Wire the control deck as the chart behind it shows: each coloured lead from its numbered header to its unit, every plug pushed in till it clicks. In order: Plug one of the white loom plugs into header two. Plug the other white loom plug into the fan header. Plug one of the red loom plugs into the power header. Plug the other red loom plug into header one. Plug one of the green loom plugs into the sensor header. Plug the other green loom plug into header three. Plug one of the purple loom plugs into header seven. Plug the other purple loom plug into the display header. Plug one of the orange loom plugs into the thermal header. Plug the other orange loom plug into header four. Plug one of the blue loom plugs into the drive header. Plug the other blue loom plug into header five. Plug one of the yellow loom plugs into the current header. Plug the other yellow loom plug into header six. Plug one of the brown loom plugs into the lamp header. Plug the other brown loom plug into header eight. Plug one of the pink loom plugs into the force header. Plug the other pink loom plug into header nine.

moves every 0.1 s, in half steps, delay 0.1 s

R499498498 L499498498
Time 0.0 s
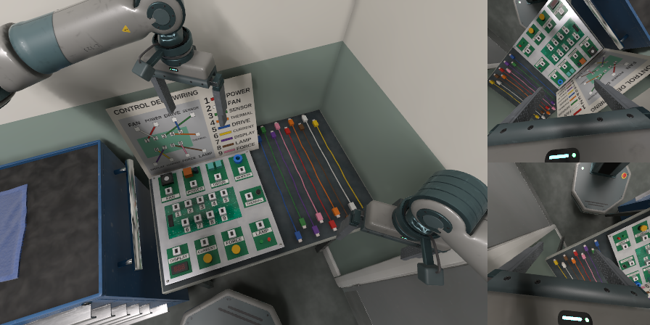C560 R563651281500600500405500532128e613599214 L463620353499600500405499532128e383565327

B497501505
B490505517
B480510534
B471514549
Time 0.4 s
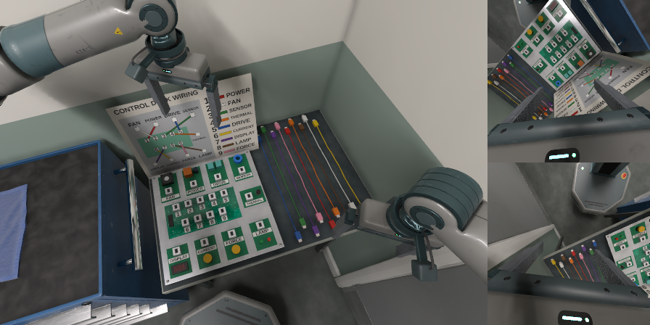C560 R559651283499600500404499529128e611599216 L457620351499600500404499529128e379564324

B463517561
B459519568
B459519569
B462517565
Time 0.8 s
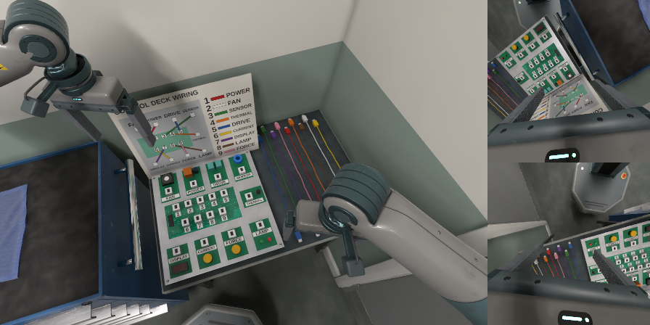C560 R529650284500600500401500511128e595599228 L416620333500600500401500511128e347564296

B467515556
B474512544
B484508528
hold
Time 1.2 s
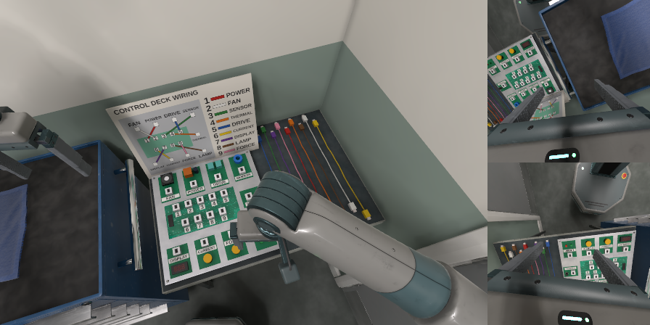C560 R505650282500600500400500496128e577599237 L386620313500600500400500496128e323565264

hold
hold
L503498497
hold
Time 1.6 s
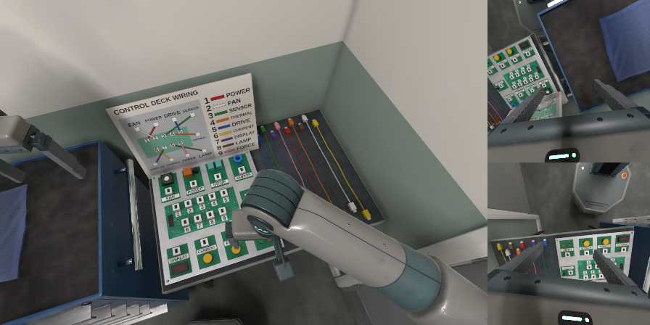C560 R504651283500600500400500495128e574599238 L386620313499600499400499495128e320565260

hold
hold
hold
hold
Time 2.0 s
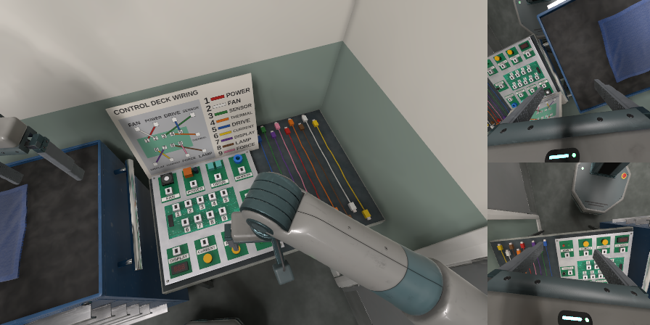C560 R504650282500600500400500495128e575599238 L385619312500600500400499495128e320564259

hold
hold
hold
hold
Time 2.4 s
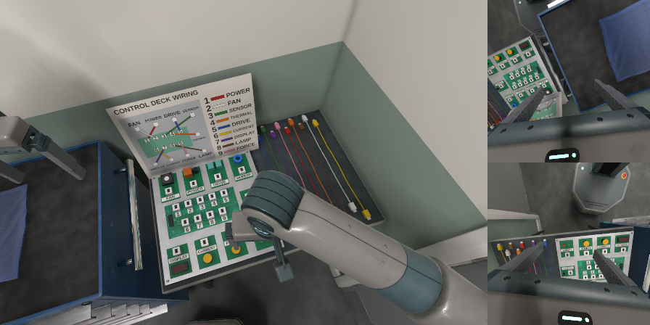C560 R504651283500600500400500495128e575599238 L385620312499600500400499495128e320565260

R503512513505494493486e496492514 L517490498500492500487
R509530532512488487472e494484526 L540480500499480498474
R518552561522476473500e483488533 L569466501497466497500e542474543
R529568583531466463485e473500534 L589456499496454498487e556462552
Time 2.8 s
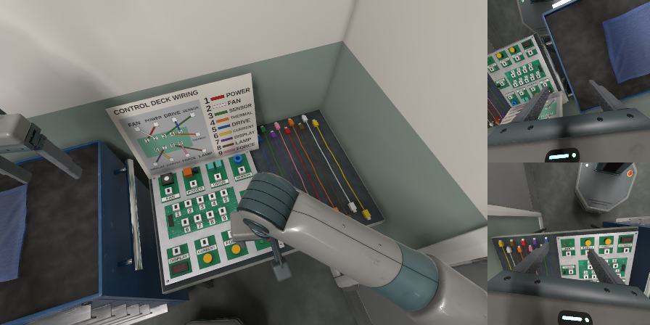C560 R505653285504600503400504492100e574598239 L388618312500600499401500489102e321564261

R537570595536456456500e467506532 L601448497497446500500e564444559
R541562599539452450486e470508526 L604444492496442501486e569444559
R544550600539450450500e476504524 L599442489497438503500e570432556
R545538601539448450486 L596442486495438504487e570438550
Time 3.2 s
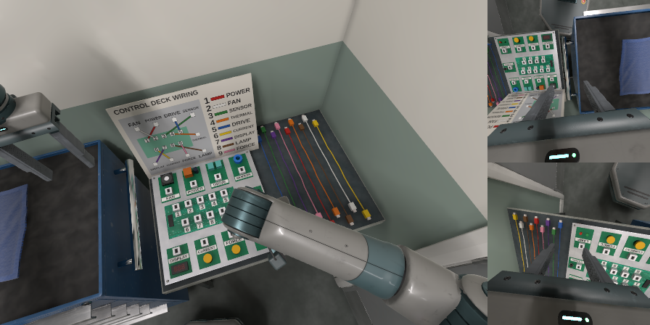C560 R510664300524594524408530473071e570598244 L404611312500600498408499462075e330557269

R546526605539448450500 L589444484497436505500e572438546
R547516613541448449486 L585446482498436507487e575430544
R548504623542450451500 L578446480501436510500e572434538
R547496628543450452486 L574448481504436510487e570430532
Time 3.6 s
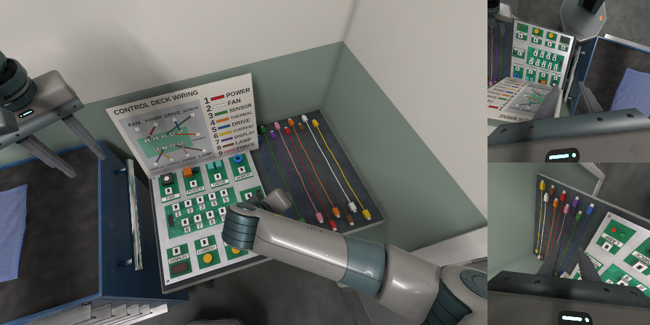C560 R518669317537578551430559460043e568598247 L418602310498600496426496433049e341547277

R548484635543450452500 L569448482506436510500e571438531
R548478638545448454500 L566450485509434511500e572430525
R549472643545448454500 L565450486512434511500e574424521
R550464647543446455500 L563450490515434508500e570428516
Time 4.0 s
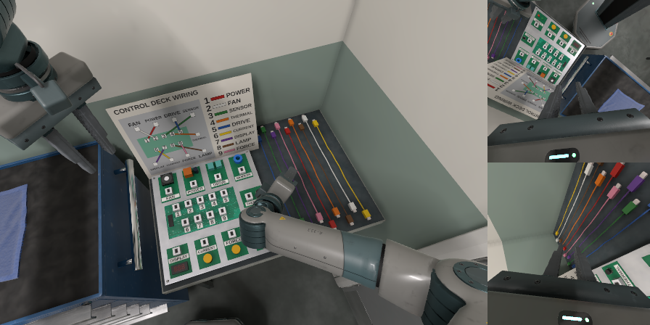C560 R525668339537554576459583462029e568596249 L429595308492600498455495411036e352536282

R556462647540446455500 L563452493519434507500
R559458645536444453500 L563452496522434504500
R555454637528442452500e500468524 L564454498525434502500
R545450628518440450500e499458533 L567452498528434499500
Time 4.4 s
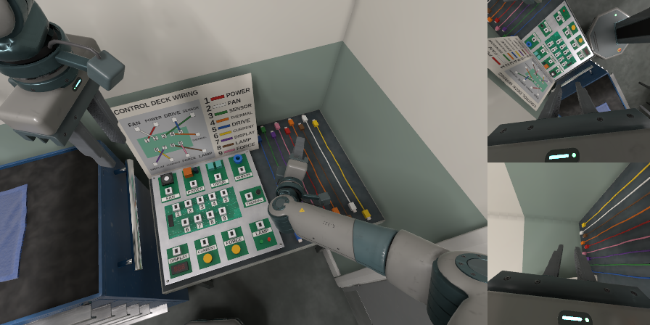C560 R534662362522528594490596474029e568594251 L439587308488599505489503401036e363525284

R533444617508440448500e500446540 L570454498531436497500
R518440606500442445500 L572452498534438494500
R510434594493444443500 L578452501536438490500
R502426585487448440500 L581450502537440484500
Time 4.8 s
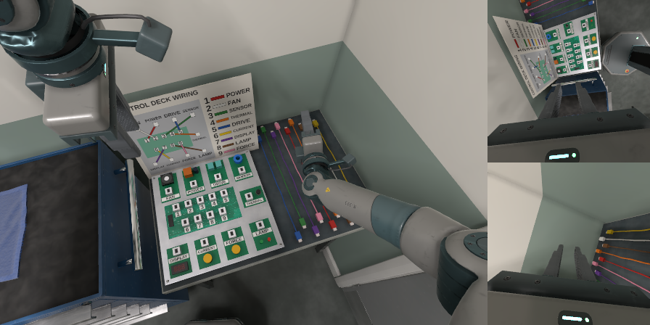C560 R538653383495520598529594483029e569584258 L452579308485597519528523407036e378517285

R499416575485452436500 L588450501540442479500
R494406569483454435500e499402551 L594448498540446473500
R493394559485456434500e499392548 L601444497543450468500
R496386551485458434500e497382545 L607440495542452463500
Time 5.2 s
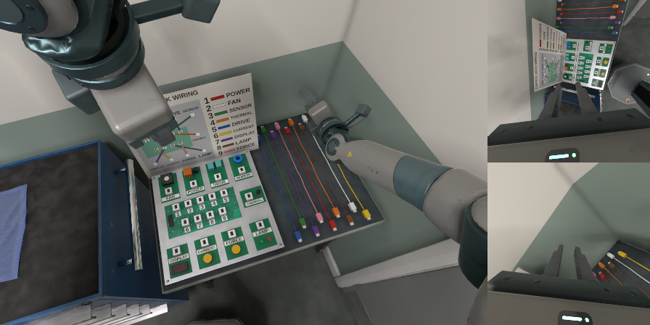C560 R538642394480530593559579487029e570573263 L465573309488593533554535423036e386512285

R501376541484462432500e494372545 L611440488540454458500
R509368532485464431500 L615438483538456452500
R518360521484468429500 L615438477535458449500
R532358512484470429500e484350524 L614436470532462446500
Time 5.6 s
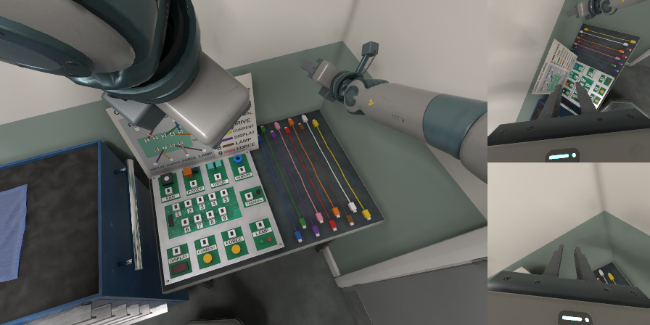C560 R539624402475546585586552497029e570553270 L483563308497586551578534448036e399507283

R551352504485476428500e488358510 L616436463530464443500
R567354495487482430500e503392495 L615436456527468440500
R566372491489488441500e509428489 L601446458521474445500
R556402488490494455500e511460488 L578456465515480456500
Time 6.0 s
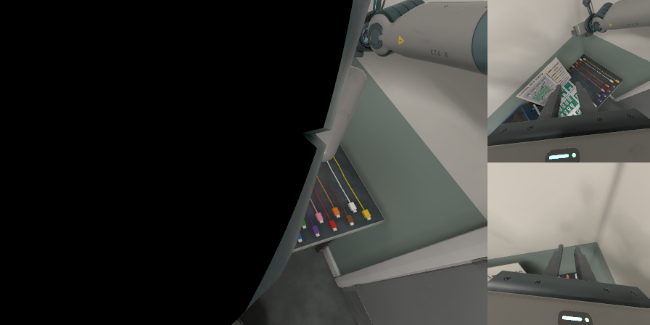C560 R547602403484560579598516508029e569528272 L501554303510575565594514469036e411505280

R536438490494496471500e508488493 L546474476508488472500
L521486487
hold
hold
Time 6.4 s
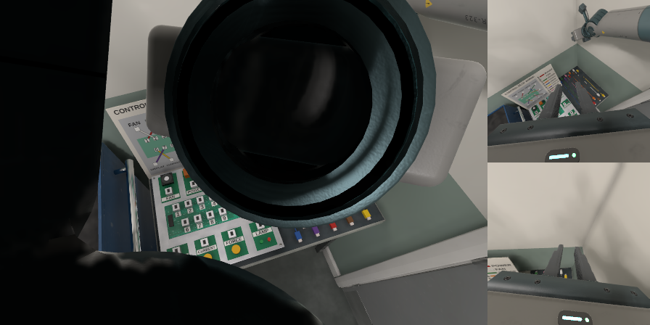C560 R554592402492564576599500510029e571523270 L510550300517570570597501476036e417505278

hold
hold
R498496494
hold
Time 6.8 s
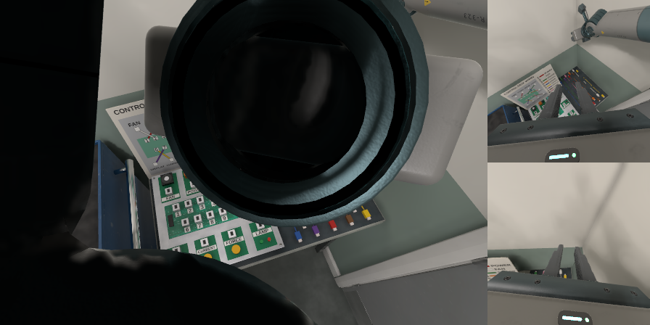C560 R554592403492564576599500510029e571522270 L509550300517570570597500476036e417505278

L496496495
hold
L495496494
hold
hold
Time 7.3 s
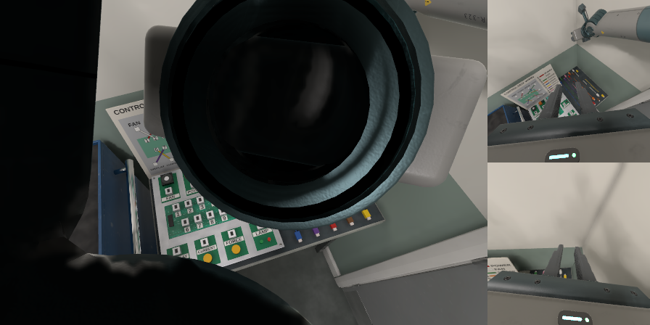C560 R554592403492564576599500510029e571522270 L509550299517570570597500476036e417505278

hold
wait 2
R496498495
R496502495 L496502498
R496508495e494522505 L496510498e500520503
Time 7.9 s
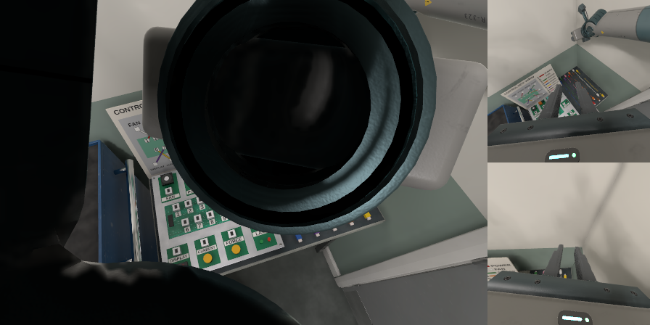C560 R554592403492564576599500510029e571522270 L509550299517570570597500476036e417505278

R496518495e494530505 L497520497e501530502
R496528495e495542504 L497530497e501540502
R496536495e495550504 L497538497e501546502
R496546495e495558504 L497546497e501552502
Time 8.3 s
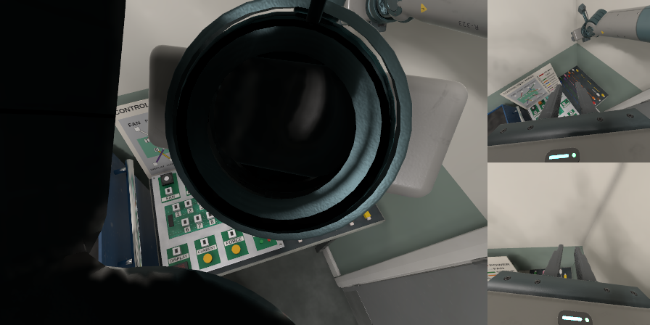C560 R554595403492564576599500510029e571525270 L509552299517570570597500476036e417508278

R498556494e494564505 L497556497e501558502
R496562495e495570507 L497564497e501566502
R496562495e494570505 L497564497e501566502
R496560495e494570505 L497562497e501566502
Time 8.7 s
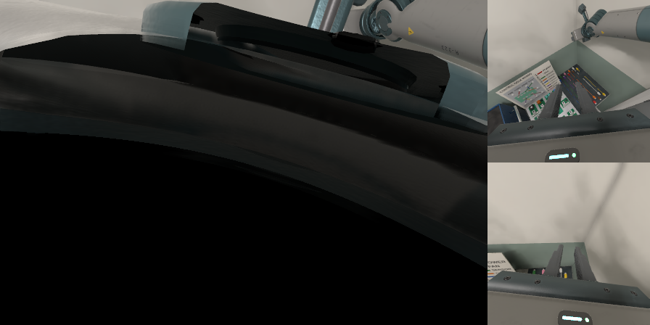C560 R554603403492564576599500510029e571533270 L509561299517570570597500476036e417516278

R496558495e495570504 L497560497e501566502
R496556495e495568504 L497558497e501564502
R496552495e495566504 L496554495e501560502
R498550494e495562504 L497550497e500556500
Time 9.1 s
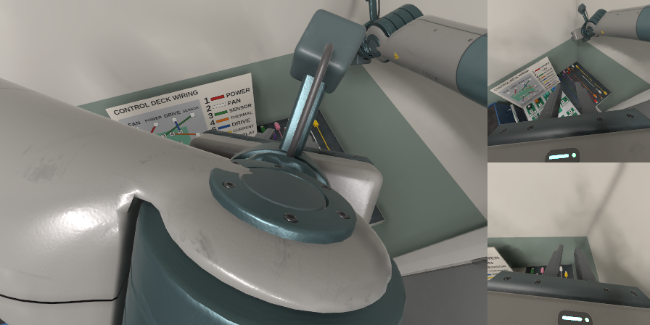C560 R554613403492564576599500510029e571543270 L509571299517570570597500476036e417526278

R498550494e495564504 L497552497e500558500
R496554495e495568504 L497556497e500562500
R496558495e495570504 L497558497e501566502
R496556495e495568504 L497556497e501564502
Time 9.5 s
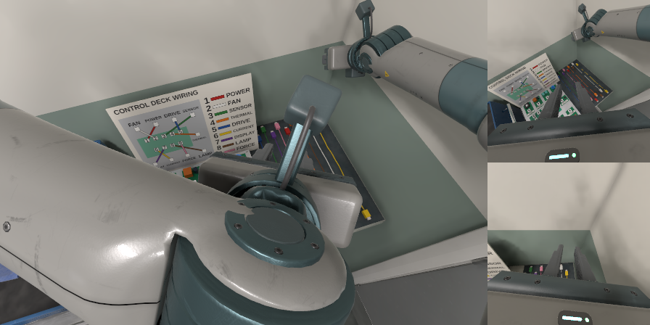C560 R554622403492564576599500510029e571552270 L509580299517570570597500476036e417535278

R496558495e495568504 L497558497e501564502
R496554495e495566504 L497556497e501562502
R496554495e495566504 L497556497e501560502
R496548495e495562504 L497550497e500556500
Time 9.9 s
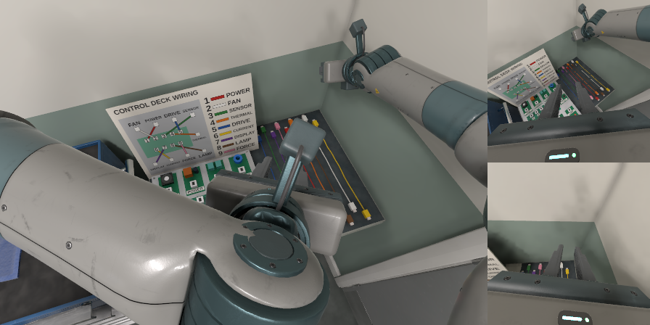C560 R554632403492564576599500510029e571561270 L509589299517570570597500476036e417544278

R496552495e495564504 L497552497e500558500
R496554495e495566504 L497556497e500562500
R496558495e495570504 L497560497e501566502
R496556495e495568504 L497558497e501564502
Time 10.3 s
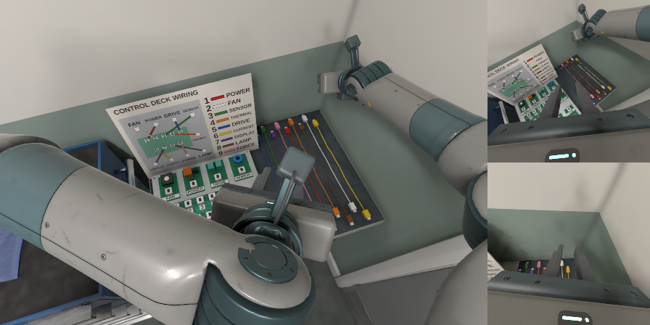C560 R554640403492564576599500510029e571570270 L509598299517570570597500476036e417553278

R497554497e495566504 L497554497e501562502
R499550496e495564504 L497550497e500558500
R498554494e495566504 L497556497e501562502
R496552495e495566504 L497554497e500560500
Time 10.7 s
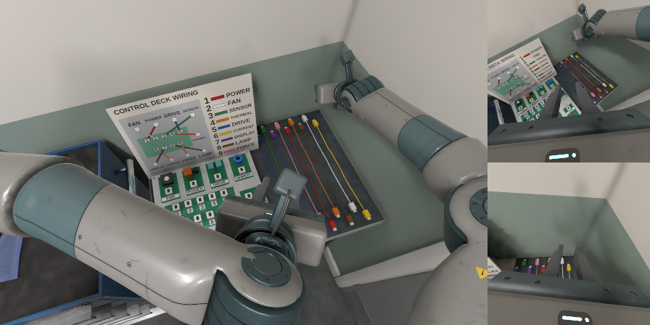C560 R554649403492564576599500510029e571579270 L509607299517570570597500476036e417562278

R496556495e495568504 L497558497e501564502
R497556497e495568504 L499556498e501562502
R496554495e495566504 L499556498e501560502
R496554495e495564504 L497554497e501560502
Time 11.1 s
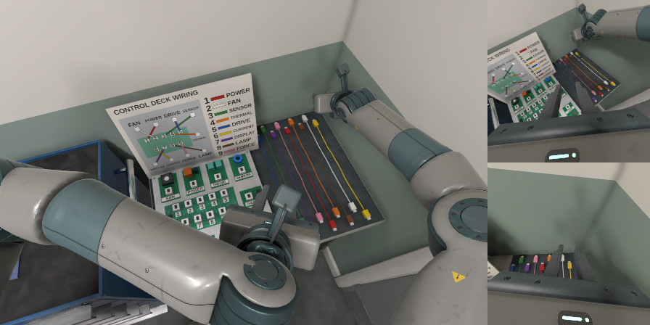C560 R553658403492564576599500510029e571588270 L509616299517570570597500476036e417571278

R496550495e495562504 L497552497e500558500
R499554496e495566504 L497554497e500560500
R497554497e495568504 L497556497e500562500
R497556497e495570504 L497558497e500564500
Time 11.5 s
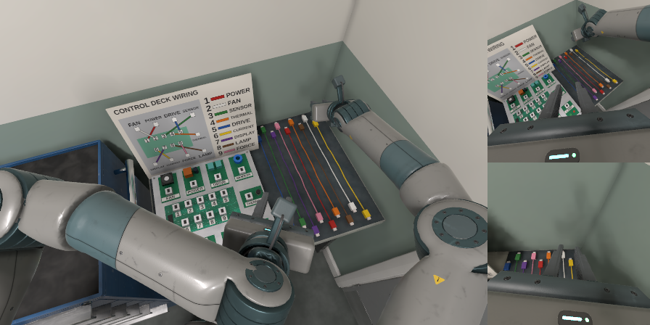C560 R553667402492564576599500510029e571597270 L509625299517570570597500476036e417580278

R496554495e497568503 L499554498e500564500
R496548495e498564501 L499548498e500560500
R496538495e498554501 L497540497e500550500
R497528497e497544503 L497530497e500538500
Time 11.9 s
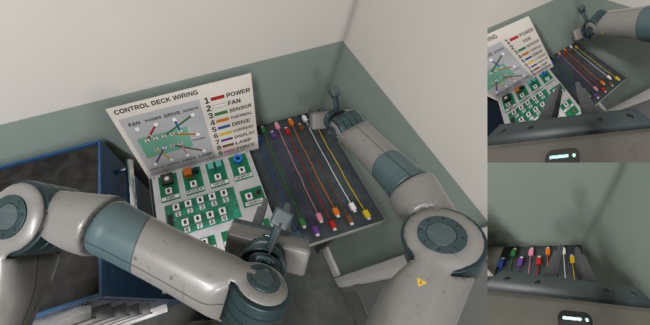C560 R553676402492564576599500510029e571607270 L509634299517570570597500476036e417589278

R497518497e495530504 L497520497e500526500
Re495520504
hold
hold
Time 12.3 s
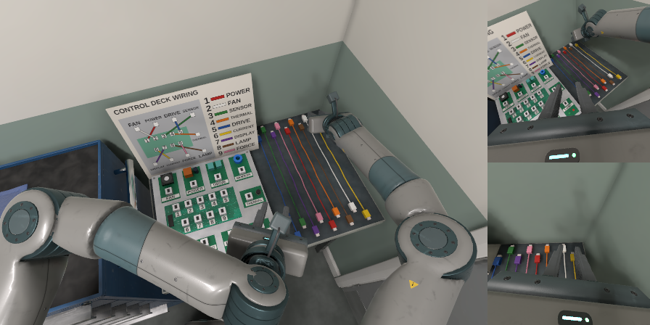C560 R553680403492564576599500510029e571611270 L509638299517570570597500476036e417594278

hold
R493502501500494500500 L495500504502498499500
R487506506500488500497 L492500509
R481514514500478500500 L489500515502496499500
R476518518500470500500 L489500515
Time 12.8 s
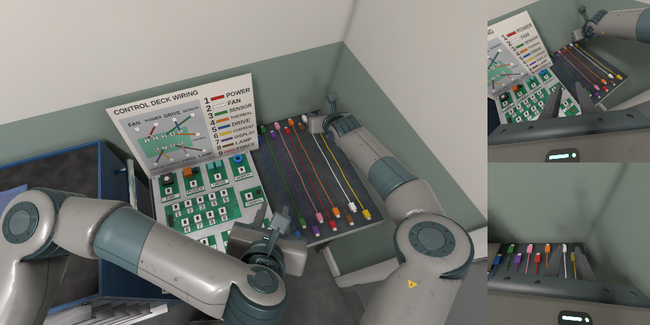C560 R553681403490564576599500512027e571613270 L509638300517569570597500477036e417594278

R476520518500470500500 L492500509
R479514513503476500500
R487508506503484500500
hold
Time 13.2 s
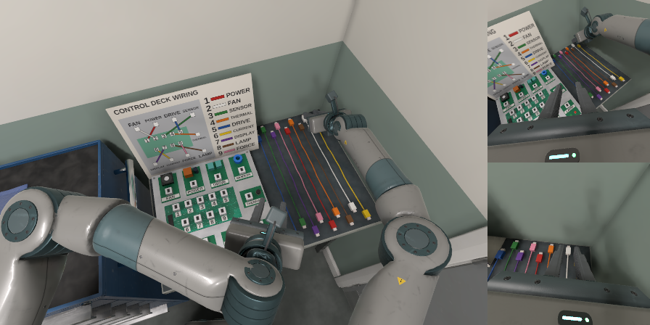C560 R549685407479565573596500528026e568625273 L508639302516569570598500478036e416594279

hold
hold
hold
hold
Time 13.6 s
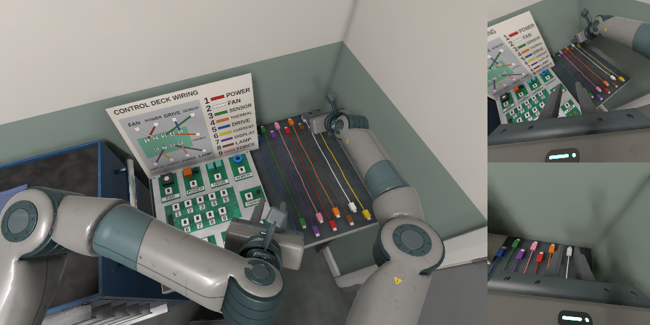C560 R549685407477564573595500530026e568626273 L508639302516569571598500478036e416594279

hold
R496496495
R495494494
R495492494
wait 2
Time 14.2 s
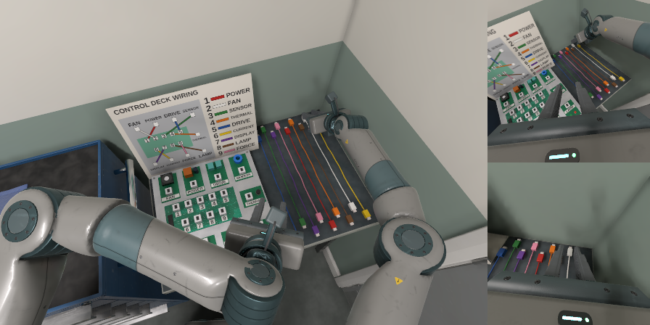C560 R549685407477564573595500530026e568626273 L508639302516569571598500478036e416594279

hold
hold
R497508508500504500500
R497522521500506500500
R496542532499508498500
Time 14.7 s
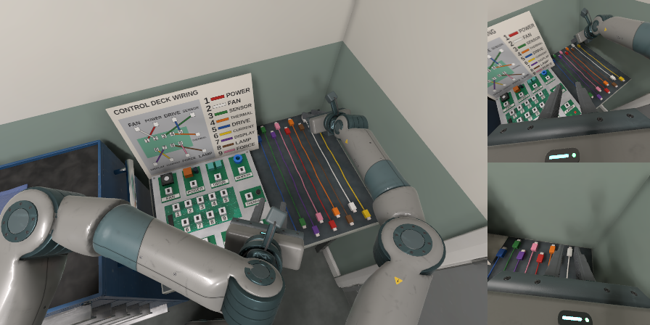C560 R549685407477564573596500530026e568625273 L508639302516569571598500478036e416594279

R496552538499508498500
R496554530
R497546515
R500534503
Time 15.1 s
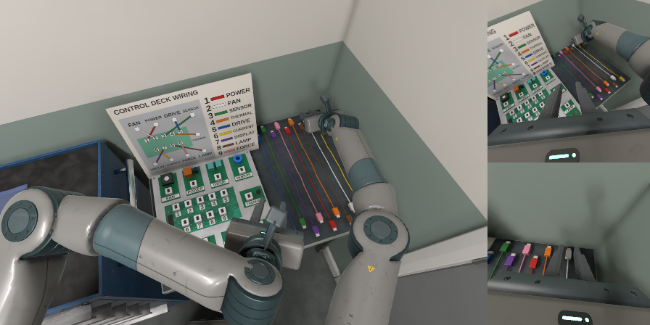C560 R548693413480565573596500526026e558632279 L508639302516569570598500478036e416594279

R499520498
hold
R496502495
hold
